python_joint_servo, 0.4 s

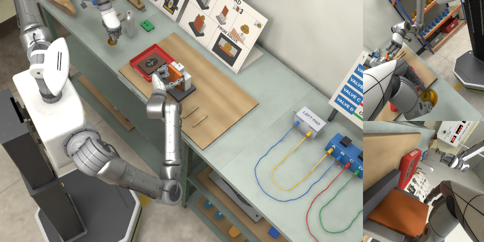R joints 29 25 -35 119 -152 38 113, 576 76 132, 96 23 -18, -22 97 7, 57, tips 10 1 134, 17 99 135, 7 48 68, -11 47 60. L joints 93 102 -122 107 -35 55 79, 436 402 114, 0 0 -100, -2 100 0, 13, tips 15 -29 134, 16 -68 136, 7 -48 68, -11 -47 60. Torso joints 710. Base. Camera -17 -951 1677, 28 44 -85, 86 -51 2
right.servo_j([0.509, 0.429, -0.611, 2.074, -2.652, 0.657, 1.969])
right.gripper.move(0.057)
right.move_thumb(0.010, 0.001, 0.134)
right.move_index(0.017, 0.099, 0.135)
right.move_middle(0.007, 0.048, 0.068)
right.move_ring(-0.011, 0.047, 0.060)
left.servo_j([1.631, 1.778, -2.138, 1.861, -0.604, 0.952, 1.377])
left.gripper.move(0.013)
left.move_thumb(0.015, -0.029, 0.134)
left.move_index(0.016, -0.068, 0.136)
left.move_middle(0.007, -0.048, 0.068)
left.move_ring(-0.011, -0.047, 0.060)
torso.move(0.710)
base.move(0.000, 0.000, 0.000)

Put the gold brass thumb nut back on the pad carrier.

right.gripper.move(0.070)
right.move_thumb(0.009, -0.008, 0.133)
right.move_index(0.017, 0.110, 0.135)
right.move_middle(0.007, 0.046, 0.077)
right.move_ring(-0.011, 0.044, 0.068)
left.servo_j([1.632, 1.779, -2.137, 1.861, -0.605, 0.953, 1.379])
left.gripper.move(0.000)
left.move_thumb(0.010, -0.049, 0.128)
left.move_index(0.020, -0.047, 0.129)
